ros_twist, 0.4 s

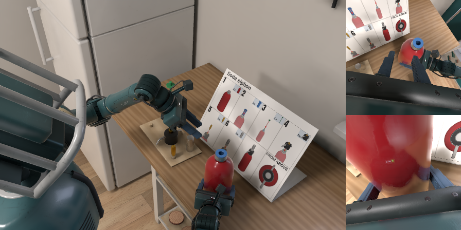R 536 190 64, 47 82 -32, 87 -50 0, 91. L 472 248 293, 65 -22 -72, -31 -95 0, 38. Base. Camera 210 -507 1075, 18 72 -67, 97 -24 0

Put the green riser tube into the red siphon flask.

right_twist: {linear: {x: 0.000, y: 0.000, z: 0.000}, angular: {x: 0.00, y: 0.00, z: 0.00}}
right_gripper: {position: 0.080}
left_twist: {linear: {x: -0.032, y: 0.259, z: 0.021}, angular: {x: 0.02, y: 0.00, z: 0.42}}
left_gripper: {position: 0.038}
cmd_vel: {linear: {x: 0.000, y: 0.000}, angular: {z: 0.000}}
